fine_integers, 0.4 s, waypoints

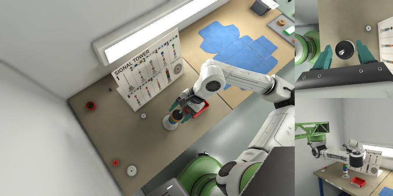R 603 -77 215, 0 49 -87, 100 -1 0, 64. Base. Camera 602 138 860, 22 -25 -94, -70 -72 2
60287,-7673,21509,-19398,-19246,-5089,6352,0,0,0

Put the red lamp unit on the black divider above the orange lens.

60334,-8743,25405,-19399,-19189,-5036,6352,31,7,0
